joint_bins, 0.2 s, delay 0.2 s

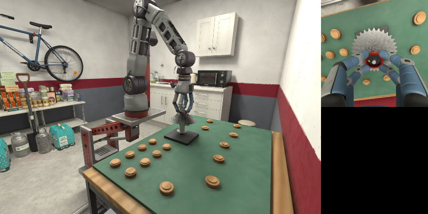R joints 2 8 134 0 38 -82, 653 -13 164, 1 0 -100, 17 99 0, 21, tips 19 -19 146, 18 17 146, -18 18 146, -18 -19 146. Torso joints 391. Camera 994 -657 359, -59 77 -24, 80 61 1

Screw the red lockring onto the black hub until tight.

128 129 127 128 129 212 12 128 128 128 128 128 128 128 128 128 128 128 128 128
